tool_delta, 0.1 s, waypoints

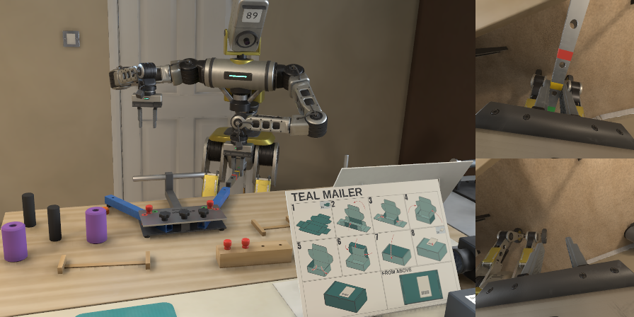R -335 458 1967, 0 100 0, -100 0 -7, 43. L 23 632 1936, 0 100 1, -98 0 22, 19. Base. Camera 670, 1 28 96, 100 -4 0

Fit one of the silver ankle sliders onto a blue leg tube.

R500500501500500501500 L506504510501500499481 B501500500
